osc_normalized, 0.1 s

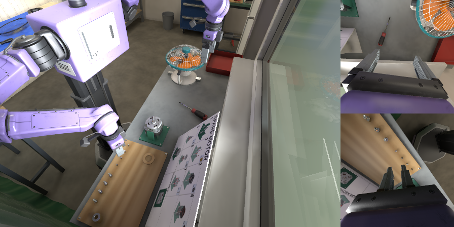R 374 -300 112, 0 1 -100, -92 39 0, 24. L 537 236 311, 0 0 -100, 0 100 0, 94. Base. Camera 721 -513 755, -29 58 -76, 89 46 1

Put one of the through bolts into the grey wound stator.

[-0.031, -0.124, -0.049, -0.003, -0.002, -0.078, 0.49, 0.000, 0.000, 0.000, 0.000, 0.000, 0.000, -1.00, 0.000, 0.000, 0.000]
